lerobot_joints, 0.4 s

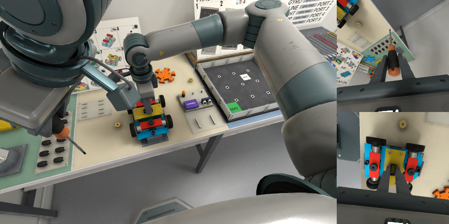R joints 91 23 -98 112 -92 83 -1, 521 -49 87, 0 -1 -100, 100 0 0, 16. L joints 141 14 -100 138 -54 93 -8, 342 145 342, 24 50 -83, -89 45 1, 32. Torso joints 655. Base. Camera 127 -20 586, 57 -16 -80, -27 -96 0
{"right_j1.pos": 91.4, "right_j2.pos": 23.4, "right_j3.pos": -97.8, "right_j4.pos": 112.2, "right_j5.pos": -92.0, "right_j6.pos": 83.1, "right_j7.pos": -1.2, "right_grip.pos": 12, "left_j1.pos": 140.9, "left_j2.pos": 13.9, "left_j3.pos": -100.0, "left_j4.pos": 137.6, "left_j5.pos": -54.0, "left_j6.pos": 92.9, "left_j7.pos": -8.4, "left_grip.pos": 25, "t1.pos": 655.0, "forward.pos": 0.0, "left.pos": 0.0, "turn_left.pos": 0.0}

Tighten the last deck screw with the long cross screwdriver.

{"right_j1.pos": 91.6, "right_j2.pos": 23.3, "right_j3.pos": -97.9, "right_j4.pos": 112.2, "right_j5.pos": -92.1, "right_j6.pos": 83.4, "right_j7.pos": -1.3, "right_grip.pos": 0, "left_j1.pos": 140.9, "left_j2.pos": 13.9, "left_j3.pos": -100.0, "left_j4.pos": 137.6, "left_j5.pos": -54.0, "left_j6.pos": 92.9, "left_j7.pos": -8.3, "left_grip.pos": 0, "t1.pos": 655.4, "forward.pos": 0.1, "left.pos": -0.1, "turn_left.pos": 0.0}
